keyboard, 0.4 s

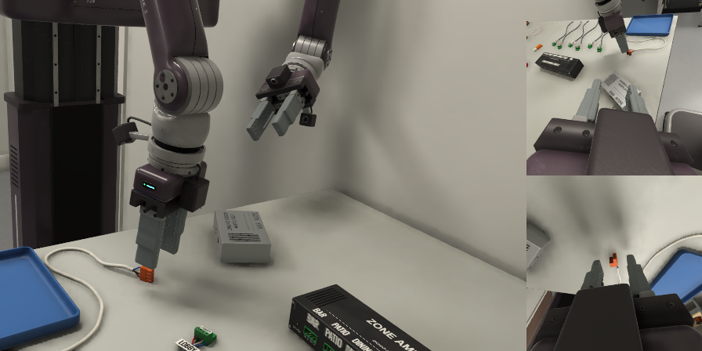R -100 344 640, -12 99 4, -39 -1 -92, 40. L 32 222 863, -33 48 -82, -75 39 53, 42. Camera 1196, 4 33 94, 99 -11 0

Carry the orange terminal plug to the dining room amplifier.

L> d1 f24 s18 i9 q10 j28
